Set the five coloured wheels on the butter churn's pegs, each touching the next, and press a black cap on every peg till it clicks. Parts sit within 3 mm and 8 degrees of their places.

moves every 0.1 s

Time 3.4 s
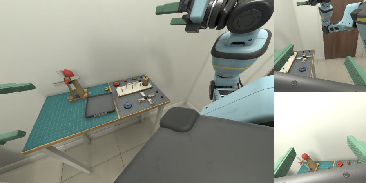C541 R525503358426507566566528570110e598568331 L437541286592507538534532411110e403587208 E454541

hold
E510500
E535500
E567500
E591500
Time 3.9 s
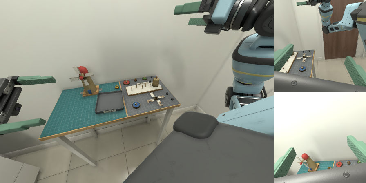C541 R546503352438508578576528558110e614568313 L447541296597507522518532407110e401587225 E464541

E596500
E579500
E549500
hold
hold
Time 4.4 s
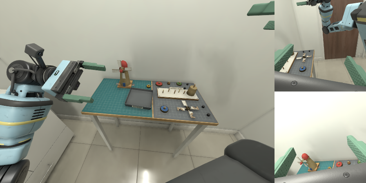C541 R583503331467508594591528530110e635568271 L472541309599507489487532406110e405587257 E483541

hold
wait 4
R500501501
R500502504499500501500
R501504508498499502500e497503503
R501506511497499502500e496503505
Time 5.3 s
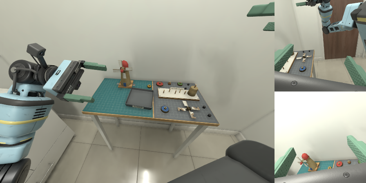C541 R584504332467508594591530530110e635569271 L472541309599507488487532406110e405587258 E483541

R500508515495499502500e495504508
R499510518494499503500e494504508
R499513522494499504500e493505508
R497516525493498504500e492507509
R495519527492498504500e490506511
